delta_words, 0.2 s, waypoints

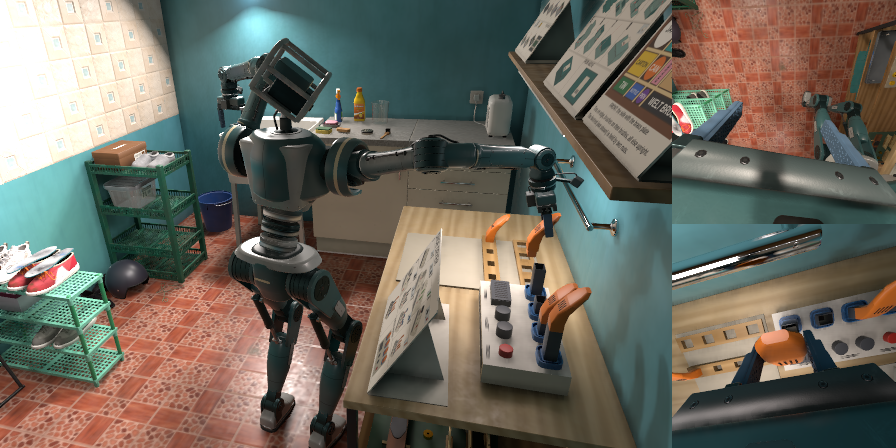R 578 587 1185, 23 97 -6, -25 0 -97, 53. L -439 458 1952, 0 100 0, 87 0 -49, 110. Base. Camera 870, -1 43 90, 100 3 0

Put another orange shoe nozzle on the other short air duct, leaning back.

R up 14 near 51 tipright 1 close 10 L right 0 B500500500
